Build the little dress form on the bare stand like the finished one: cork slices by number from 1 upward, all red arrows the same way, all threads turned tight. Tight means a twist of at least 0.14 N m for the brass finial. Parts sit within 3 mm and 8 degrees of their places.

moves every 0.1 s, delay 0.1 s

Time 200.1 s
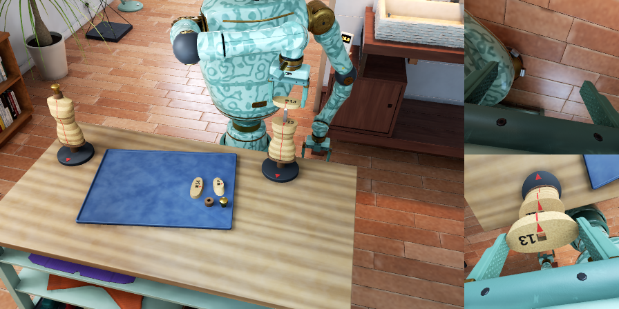C541 R536693526500600500404500528089e464643524 L596858651500600500598500479110e612732644

R500515500
R499517500
R499522500
R500526500
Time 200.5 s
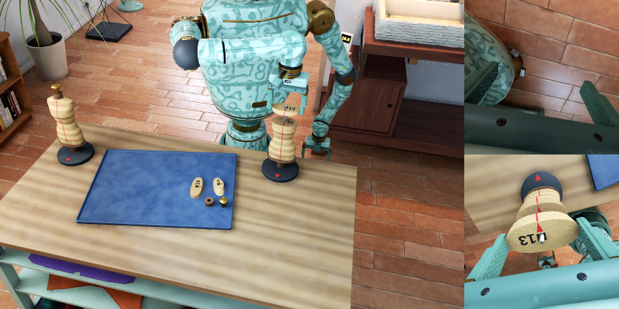C541 R536699526500600500404500528089e464646523 L596858651500600500598500479110e612732644

R500522500
R500514500
R500507500
hold
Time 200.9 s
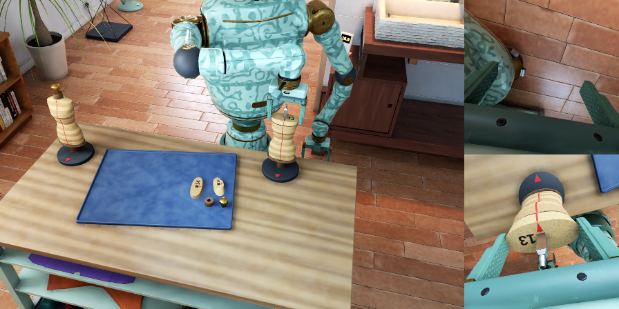C541 R536708526500600500404500528089e464652521 L596858651500600500598500479110e612732644

hold
hold
R500499500500500500513
hold
hold
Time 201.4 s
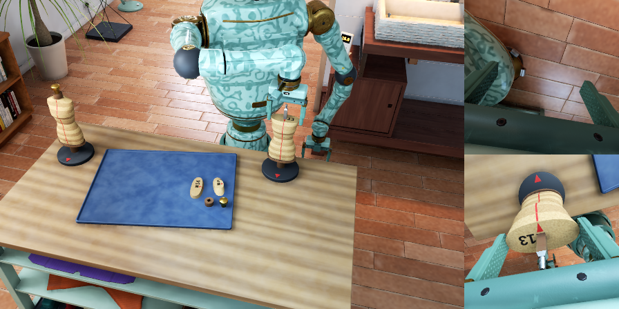C541 R536708526500600500404500528102e464653521 L596858651500600500598500479110e612732644

hold
R499493500
R499481500
R498466500
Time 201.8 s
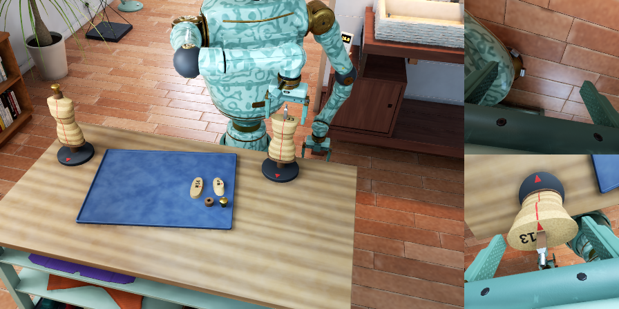C541 R536704526500600500404500528102e464650522 L596858651500600500598500479110e612732644

R495452499
R480458494500499500500
R457482487500496500500
R445505482500488500500
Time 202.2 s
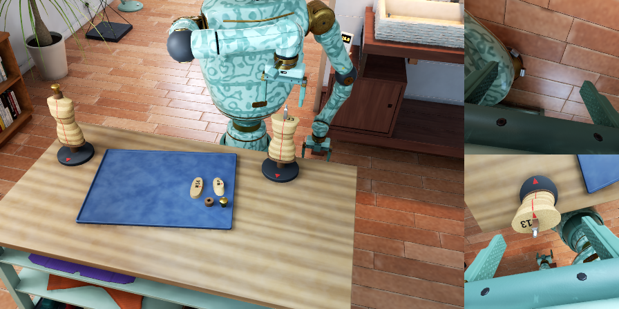C541 R526689523500600500403500526102e454641524 L596858651500600500598500479110e612732644

R447521482500478500500
R456530485500471501500
R462532488500468501500
R465532489500468501500
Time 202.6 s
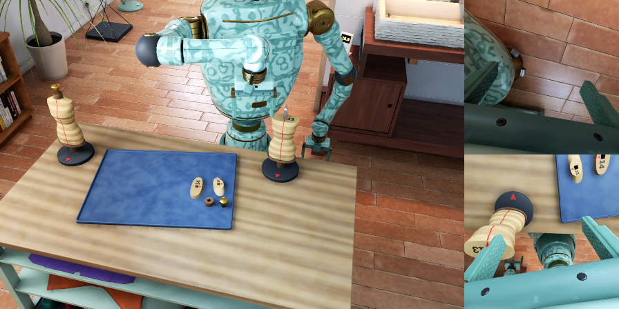C541 R508699517500600500400500491102e438645525 L596858651500600500598500479110e612732644

R465532488500468500500
R465532488500468500497
R466531489500468500500
R466531489499468500500
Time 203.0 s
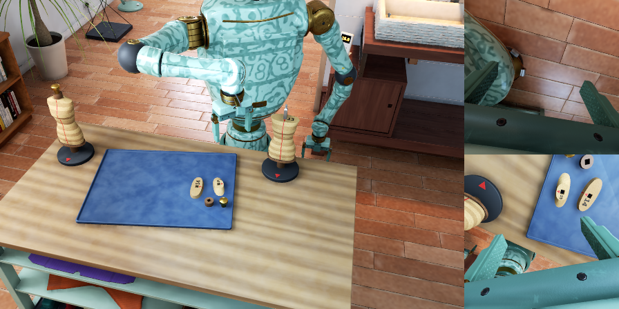C541 R490715511500600500420501440099e420653529 L596858651500600500598500479110e612732644

R466531489499468500500
R466532488500468500500
R466535488500468501500
R467539489499470500500
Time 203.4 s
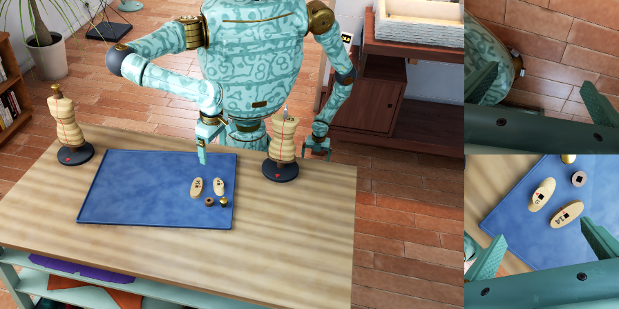C541 R475730506500600500458500409099e411659534 L596858651500600500598500479110e612732644

R470545490499474500500
R477542492500480500500
R485531494500487500500
R492518497499494500500
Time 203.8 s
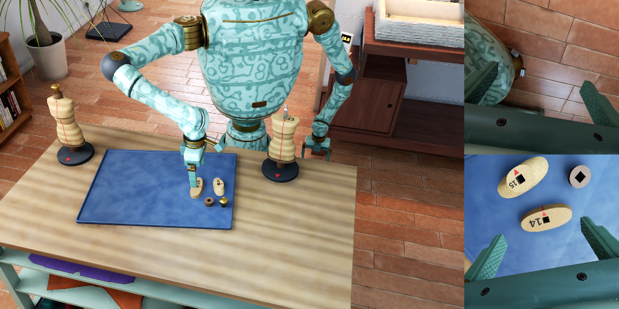C541 R465746503500600501487501401099e407665537 L596858651500600500598500479110e612732644

R497507500499498500500
hold
hold
hold
R502506499
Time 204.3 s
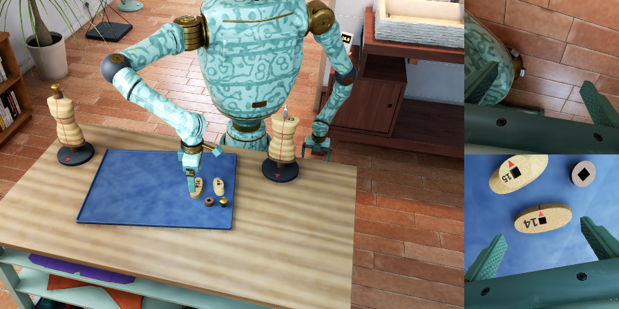C541 R464750502500600500491500400099e406667537 L596858651500600500598500479110e612732644

R503513498
R502516498
R501515499
R500514500
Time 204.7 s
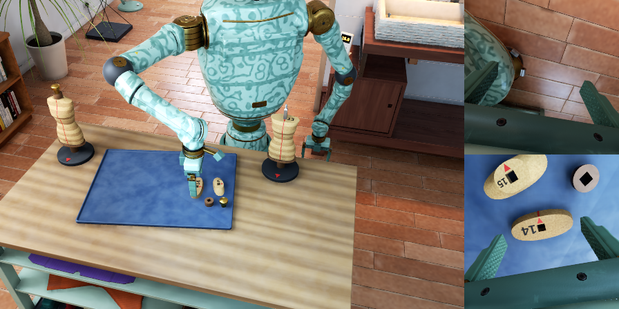C541 R465755501500600500490500400099e409670535 L596858651500600500598500479110e612732644

R500512500
hold
R500501500
hold
